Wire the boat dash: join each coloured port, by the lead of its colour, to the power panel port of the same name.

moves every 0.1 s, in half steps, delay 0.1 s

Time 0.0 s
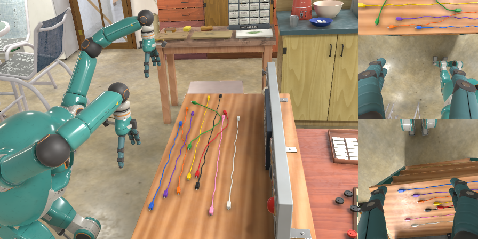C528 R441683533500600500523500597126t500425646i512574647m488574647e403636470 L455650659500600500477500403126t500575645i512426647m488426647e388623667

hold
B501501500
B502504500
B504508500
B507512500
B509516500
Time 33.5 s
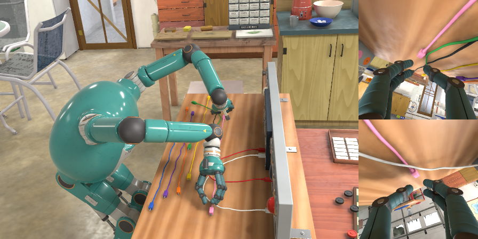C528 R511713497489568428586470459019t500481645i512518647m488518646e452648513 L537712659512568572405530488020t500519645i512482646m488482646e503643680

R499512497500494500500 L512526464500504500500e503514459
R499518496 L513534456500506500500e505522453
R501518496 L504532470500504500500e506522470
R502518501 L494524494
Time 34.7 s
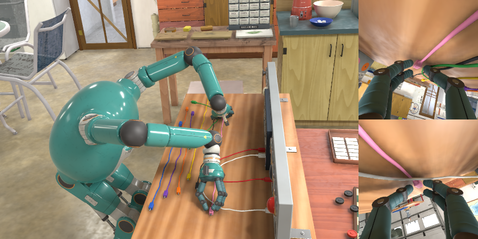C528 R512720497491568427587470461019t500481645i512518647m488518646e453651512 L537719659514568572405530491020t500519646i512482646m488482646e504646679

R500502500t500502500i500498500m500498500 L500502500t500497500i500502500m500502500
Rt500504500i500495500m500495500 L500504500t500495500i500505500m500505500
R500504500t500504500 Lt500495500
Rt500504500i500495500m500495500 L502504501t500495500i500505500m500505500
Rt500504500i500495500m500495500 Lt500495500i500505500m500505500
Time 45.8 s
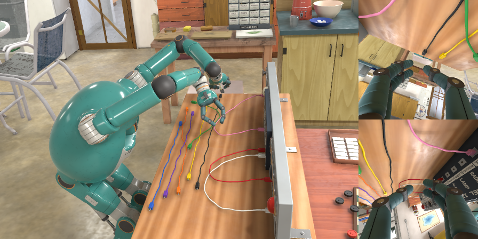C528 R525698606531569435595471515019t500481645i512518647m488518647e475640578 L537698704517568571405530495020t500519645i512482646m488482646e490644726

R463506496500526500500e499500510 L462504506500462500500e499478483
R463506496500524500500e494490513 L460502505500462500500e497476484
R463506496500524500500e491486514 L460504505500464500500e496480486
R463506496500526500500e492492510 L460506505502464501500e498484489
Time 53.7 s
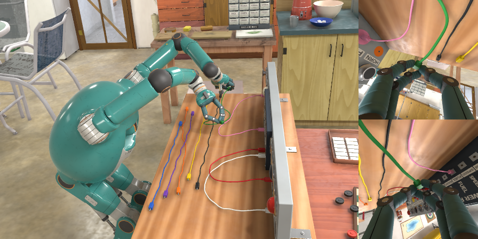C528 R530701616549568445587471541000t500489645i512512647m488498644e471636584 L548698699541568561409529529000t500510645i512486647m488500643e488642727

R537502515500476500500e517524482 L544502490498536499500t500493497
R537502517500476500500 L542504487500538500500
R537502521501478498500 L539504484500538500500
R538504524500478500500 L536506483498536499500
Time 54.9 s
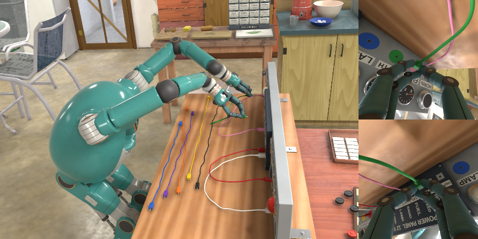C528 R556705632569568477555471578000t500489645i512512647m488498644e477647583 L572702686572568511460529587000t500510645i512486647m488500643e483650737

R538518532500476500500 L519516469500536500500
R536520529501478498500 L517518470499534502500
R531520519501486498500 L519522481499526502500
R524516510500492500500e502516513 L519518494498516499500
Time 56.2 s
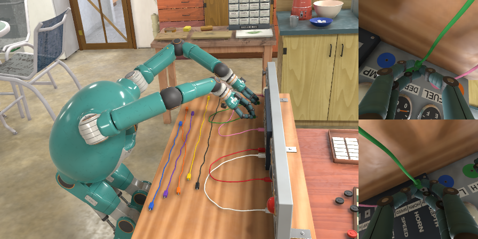C528 R568711640572569492538470588000t500489645i512512647m488498644e479657588 L580708677572568485492530595000t500510645i512486647m488500643e485652736

R525498494 L526496498502498501500
R520498496 L522498499
R516498497 L516500497
R511500498 L511500498
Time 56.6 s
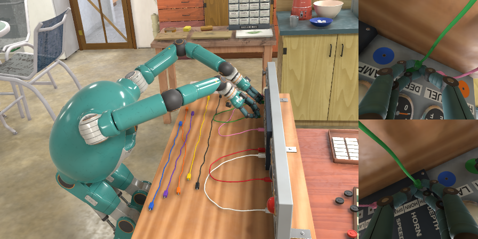C528 R573710639571570492538470588000t500489645i512512647m488498644e479661591 L585707677571569486490529595000t500510645i512486647m488500643e488651733

R509502499 L509500499
R509502499 L507500498
R510502497t500510496i500486494m500497499 L509502499i500514494m500501500
R512502496t500512495i500485494m500495498 L511504498t500490496i500516494m500503499
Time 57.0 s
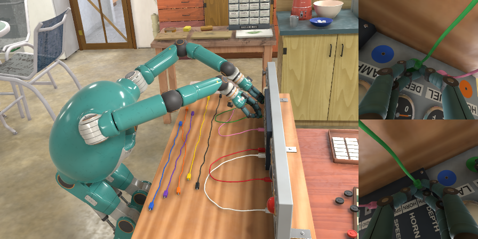C528 R575710639571570492538470588000t500489645i512512647m488498644e479662592 L587707677571569486490529595000t500510645i512487647m488500643e489651731

R512504496t500514494i500483493m500493497 L511504498t500488494i500518492m500504498
R515504494t500516492i500482492m500492496 L513504498t500485493i500519492m500505497
R516504495t500518491i500480491m500491495 L515504499t500483491i500520491m500506496
R518506496t500519490i500479490 L518506498t500482490i500522490m500507496
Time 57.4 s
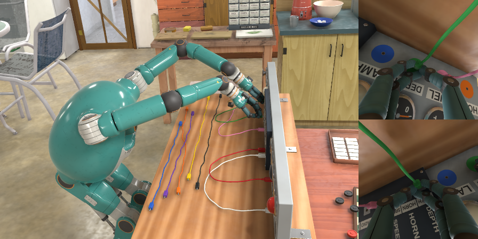C528 R576710639571570492538471588000t500489644i512512647m488496643e479663594 L588707677571569486490529595000t500510644i512487646m488501643e490652731

R519506494m500491495 L518506498
R522506493 L520506496t500482491
R522506491 L520508496
R525508489t500519490i500481491m500492495 L522508497t500481490i500520492
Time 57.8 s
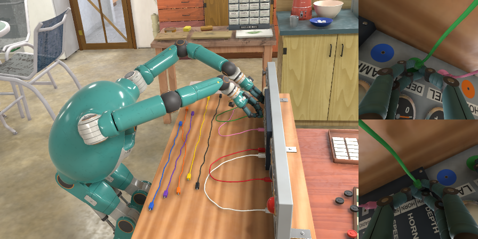C528 R577710639571570493538471588000t500490644i512512647m488495643e479665595 L589707677571569486490529595000t500509644i512487646m488503642e491652730

R527510488 L525508496
hold
hold
L525510496
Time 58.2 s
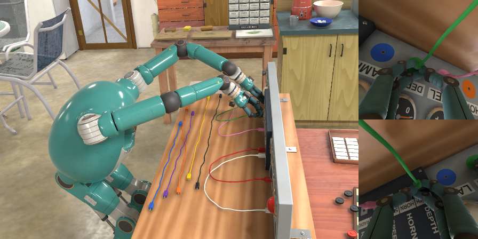C528 R577710639571570493538471588000t500490643i512512646m488495643e478666597 L589707676571569486490529595000t500509644i512487646m488503642e491652729

R524512485 L525512496
R526514486
R527514484 L525514496
R525514483
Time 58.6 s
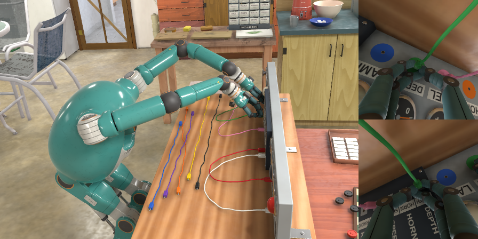C528 R577710639571570493538471588000t500490643i512512646m488495643e479666597 L589707676571569486490529595000t500509643i512487646m488503642e491652729

R525514483 L525512494
R527512484 L521508494
hold
R521510488
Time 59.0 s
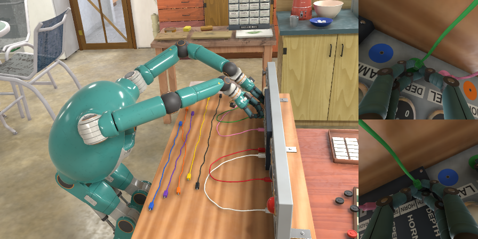C528 R578711639571570493538471588000t500490643i512512646m488495642e479666596 L590708676571569486490529595000t500509643i512487646m488503642e492652729

hold
R519508487t500514494i500485495m500494497 L519508494t500486493i500515494m500504498
R513502494t500505498i500495499m500498499 L511502498t500495498i500505498m500502499
R505496498t500499500i500501500m500501500 L504496499t500501500i500499500m500499500
R500494500t500498500i500502500m500502500 L500494500t500502500i500498500m500498500
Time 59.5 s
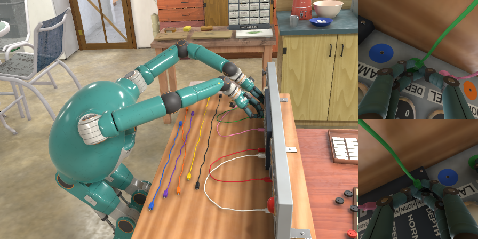C528 R578711639571570493538471588000t500490643i512512646m488495643e479666595 L590707676571569486490529595000t500509644i512487647m488503642e491652729

R494492498t500498500i500503500m500503500 L493492502t500503500i500497500m500496500
R488484498t500497500i500504500m500505500 L486486504t500503500i500496500m500495501
R479474495500502500500t500495501i500506500m500513502 L479478506498498499500t500505501i500495500m500486503e485490512
R457462477499514502500m500514503e495444466 L468472512500486500500t500505501i500497500m500485504e480484514
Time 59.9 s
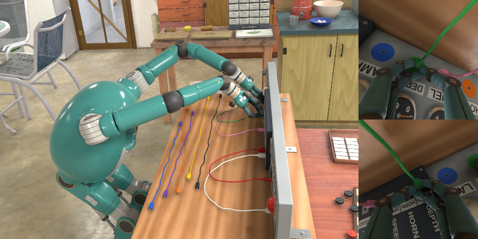C528 R577709638572569492538470588003t500487644i512516647m488498643e479662593 L588706677571569486491529595004t500513644i512484647m488499642e490652731

R437456455499528502500i500501500m500516503e490426456 L458472517500472500500t500505501i500499500m500487503e481484513
R428462438500534500500t500498501m500512502e488428447 L454474524500466500500t500503501i500501500m500492502
R430476427500536500500t500498501e488444447 L454482529502466501500
R434486420499536502500m500504501e488454449 L457488532502464501500m500497501
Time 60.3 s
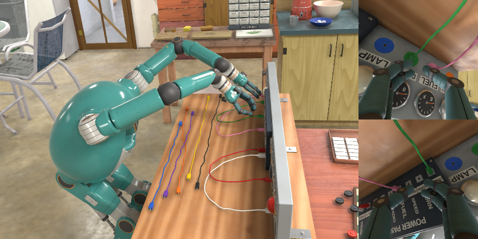C528 R564700630569569481552471580017t500482645i512519647m488514646e478649583 L580700681573569498475530592018t500518645i512481647m488485646e485648734

R435492419499536502500e488462449 L457492534500464500500
R438496415499538502500e488468454 L457492534500466500500e492504510
R439500414499538502500e488474456 L458496536502466501500e497510509
R441502414500536500500e486476453 L460500537502464501500
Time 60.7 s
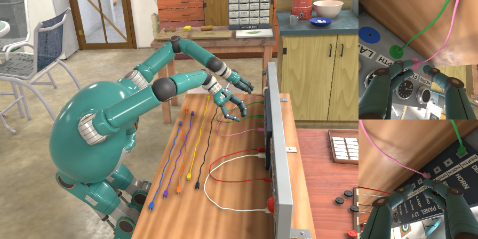C528 R550698612562570463572471563019t500481645i512518646m488518647e475640572 L570697689571569517452530582020t500519645i512482647m488482646e483648737

R441502414500536500500e486480453 L460500537502464501500
R442502410499536502500e486484453 L460500537502464501500
R444504411499536502500e486488453 L460502537500464500500
R445506414499536502500e486490453 L461504540500466500500
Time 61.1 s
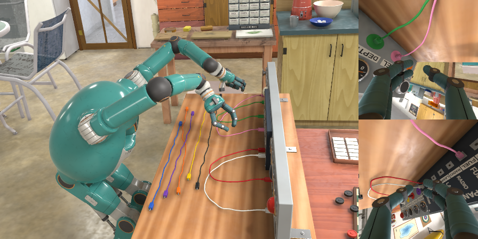C528 R537698593550569448586471542019t500481645i512518646m488518647e471635561 L561698697563569535431529566020t500519645i512482647m488482646e482648738

R446506412499536502500e485492452 L463504540502466501500
R446508410500536500500e483494450 L463506540502464501500
R446510410500536500500 L462508538502464501500
R447510412499536502500 L464510538500464500500
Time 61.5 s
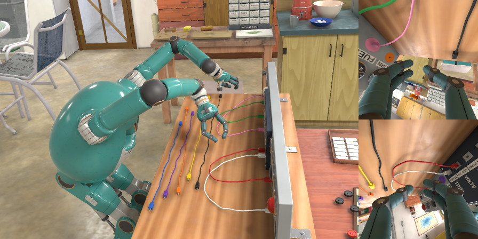C528 R524699573534569436594471518019t500481645i512518646m488518647e468633550 L552699707552569551416529546020t500519645i512482647m488482646e481649739

R448512410497536501500 L465514541500466500500
R450516411498536499500e478504448 L467516540502466501500
R450520411500536500500e476506447 L468520538502464501500
R450526411499536502500e476512447 L469528534500464500500
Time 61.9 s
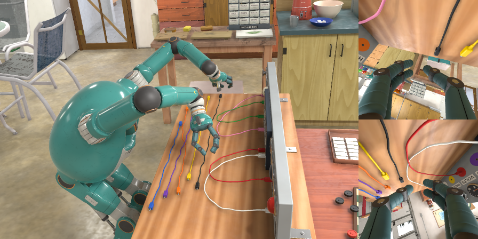C528 R512702553516569429595471493019t500481645i512518646m488518647e463634537 L544702716537569562407529523020t500519645i512482647m488482646e481650740

R454536417499536502500 L474536531500466500500
R465544435500532500500 L482538521502470501500e513498487
R477546456500524500500 L492534512503476499500
R489532477500514500500 L497522503501486498500
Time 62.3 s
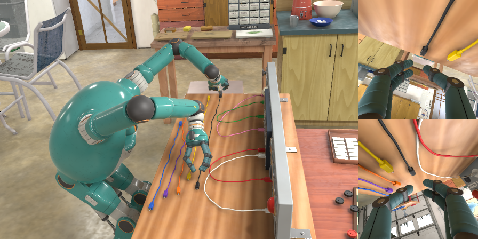C528 R502709536497569427590471468019t500481645i512518646m488518647e459637527 L538709722520569570404529499020t500519645i512482647m488482646e482651739

R496514492 L499510502500494500500
hold
R499500502500500500500
hold
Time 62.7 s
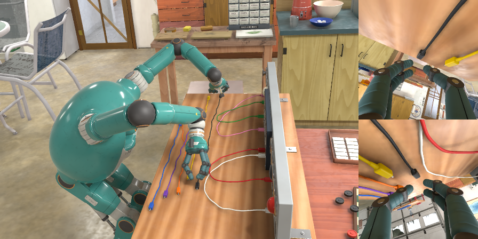C528 R500713533492569428588471463019t500481645i512518646m488518647e459640525 L538712723515568571405529492020t500519645i512482647m488482646e484651737

R502500501
R502502501 L500502500
R502516501 L502514501500498500500
R499530502500502500500 L501528503
R500532500 L501532503499498502500
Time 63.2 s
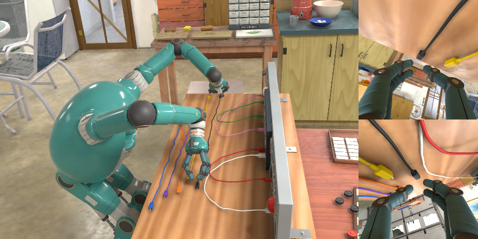C528 R500715533492569428588471463019t500481645i512518646m488518647e460641525 L538713723515568572405529492020t500519645i512482647m488482646e484651737

R502526501 L501528503
R500516500 L500516500
hold
hold
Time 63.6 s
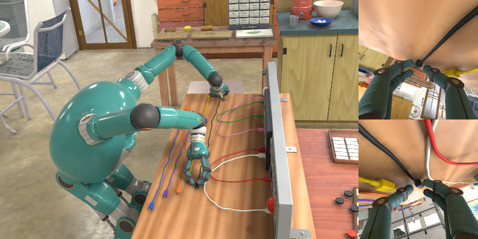C528 R500720533491569428588471462019t500482645i512518646m488518647e462643526 L538719723514569572405529491020t500519645i512482647m488482646e486653736

hold
Rt500498501
Lt500501500
L502500501
hold
hold
Rt500497501
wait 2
R500504500t500504501i500495500m500495500 L500502500t500495500i500505500m500505500
Rt500504500 L500504500
R500506500t500505500i500495500m500495500 Li500506500
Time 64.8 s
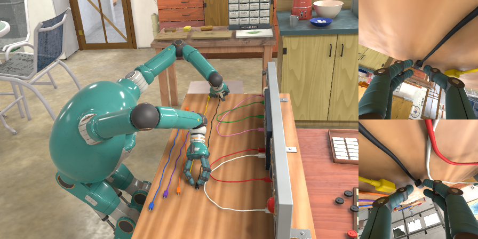C528 R500720533491569428588471462018t500482645i512517647m488517647e462644526 L538719723514569571405529491019t500519645i512482647m488483647e486653736

Rt500505500i500495500m500495500 L503504499t500495500i500506500m500505500
Rt500504500i500495500m500495500 Lt500496500i500506500m500505500
Rt500499500i500500499m500495500 Lt500501500i500501499m500505500
Ri500500499m500495500 Li500501499m500505500
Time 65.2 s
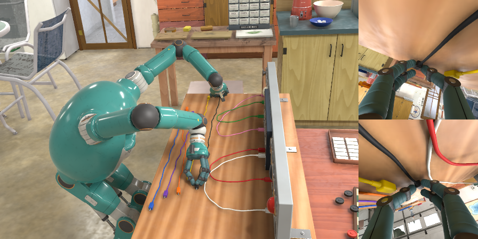C528 R500721533491569428588471462007t500488645i512513647m488511647e462644526 L538719723514569572405529491008t500513646i512487647m488489647e486653736

Rm500495500 Lm500505500
Rt500504499i500495499m500497499 Lt500499500m500501500
Rt500513495i500488496m500491495 Lt500491497i500508497m500505497
Rt500521490i500482493m500485492 Lt500482492i500514494m500511494
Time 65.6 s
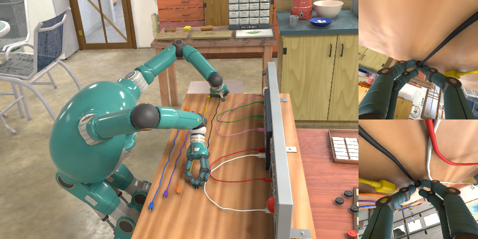C528 R500721533491569428588471462006t500487645i512514647m488508647e462644526 L539719723514568572405529491007t500514645i512487647m488493647e486653736

Rt500522489i500481492m500484492 Lt500478489i500519492m500515492
Ri500480491m500490495 Li500520491m500512494
R501500498t500518490i500478490m500493496 L500500500i500521491m500509496
R501496498500498500500m500493496 L501494498500502500500t500483491i500522490
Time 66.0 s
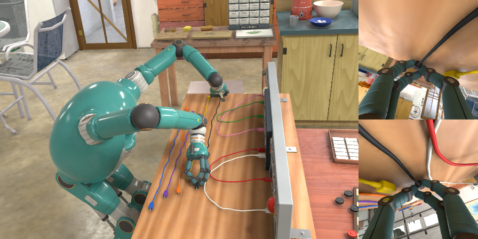C528 R500721533491569428588471462000t500492644i512514647m488498642e462644526 L538719723514568572405529491000t500509644i512487647m488502642e486653736

R502486494500492500500 L502480488500506500500
R504466489500482500500t500512495i500482493m500497499 L503452465500518500500t500489495i500518492m500502499
R506450481500474500500t500506498i500487495m500502501e463468479 L505432442498528499500t500495498i500513495m500498501
R512446472500470500500e454468474 L504436425500530500500
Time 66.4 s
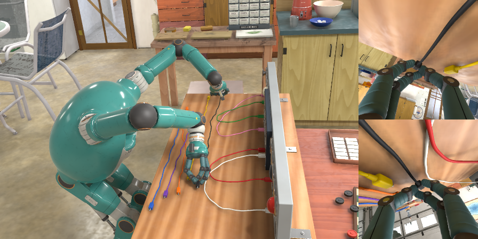C528 R501717532496569427590471468000t500492644i512514647m488498642e459642524 L539714720519569570404529497000t500509644i512487647m488502642e486652736

R516452465500470500500 L506450413500530500500e517470462
R521462458500470500500e452496456 L511464406500530500500e522470455
R522468453498468499500e452514448 L512472403500530500500e526474450
R524476449498468499500e450520449 L508482401500530500500e527480446
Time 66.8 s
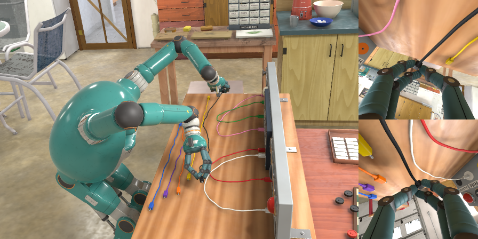C528 R505707525513569429595471489000t500490645i512514647m488500643e449637517 L541702701535569564406529519000t500510644i512487647m488500643e488645729

R527482446500470500500e449524451 L509488399500530500500e525482445
R527488446500470500500e450530453 L510490402500530500500e524484443
R528492444500470500500e451528458 L511494400500530500500e522486442
R528496442500470500500e450532460 L511496398498532499500e520488441
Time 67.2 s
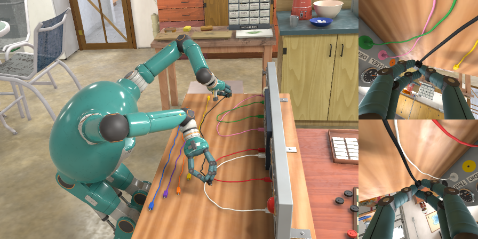C528 R511702513529569433595471511000t500490645i512514647m488500643e438643506 L543699679548568555413529540000t500510644i512487647m488500643e494641716

R530498443498468499500e451532464 L511498400498532499500e519492445
R528498442498468499500 L511498400500532500500e518496441
R528498444501470498500 L511500400500530500500e516496440
R528500444501470498500 L511500400500530500500e512496439
